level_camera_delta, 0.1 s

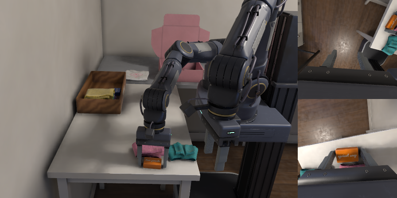R 31 587 750, -1 99 -14, -100 0 10, 74. L 175 414 557, 0 100 0, -18 -1 98, 59. Base. Camera 1371, 1 42 91, 100 -3 0

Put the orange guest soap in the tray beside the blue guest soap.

R501499500500500500497 L500500500
